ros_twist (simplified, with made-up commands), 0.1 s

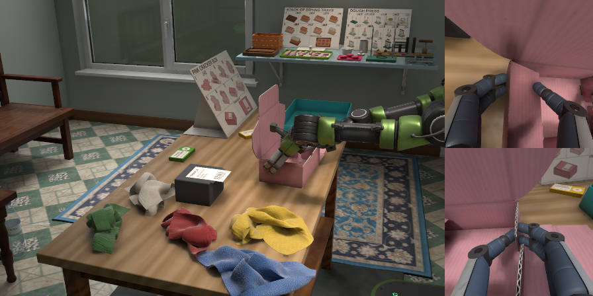R 525 -144 823, 90 -15 -41, -16 -99 0, 0, tips 0 -9 144, 12 5 146, -12 4 144. L 581 44 841, 56 -28 -78, -26 -95 16, 41, tips 0 32 145, 12 -26 146, -12 -27 147. Base. Camera 409 1473 1466, 21 -91 -37, -98 -22 -2

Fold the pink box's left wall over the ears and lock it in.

right_twist: {linear: {x: 0.000, y: 0.000, z: 0.000}, angular: {x: 0.00, y: 0.00, z: 0.00}}
right_gripper: {position: 0.000}
right_thumb: {thumb_x: 0.000, thumb_y: 0.000, thumb_z: 0.000}
right_index: {index_x: 0.000, index_y: 0.000, index_z: 0.000}
right_middle: {middle_x: 0.000, middle_y: 0.000, middle_z: 0.000}
left_twist: {linear: {x: 0.025, y: 0.005, z: -0.059}, angular: {x: 0.43, y: -0.53, z: 0.02}}
left_gripper: {position: 0.037}
left_thumb: {thumb_x: 0.000, thumb_y: -0.059, thumb_z: -0.015}
left_index: {index_x: 0.000, index_y: 0.028, index_z: -0.010}
left_middle: {middle_x: 0.000, middle_y: 0.020, middle_z: -0.013}
cmd_vel: {linear: {x: 0.000, y: 0.000}, angular: {z: 0.00}}
